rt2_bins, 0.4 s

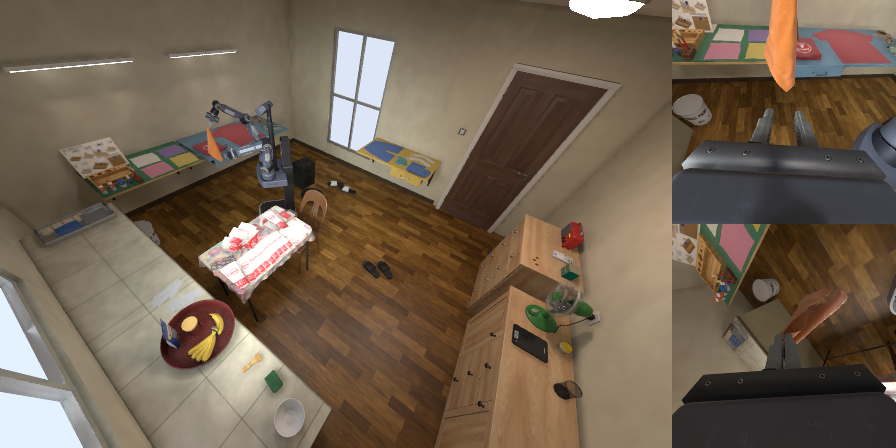R 544 -124 550, 53 9 -85, -85 2 -53, 2. L 425 128 367, 39 -77 -50, -89 -45 0, 30. Base. Camera 118 2324 1563, -28 -65 -71, -95 30 10

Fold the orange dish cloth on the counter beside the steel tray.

0 128 128 128 128 128 128 255 128 128 128 128 128 128 185 150 128 128
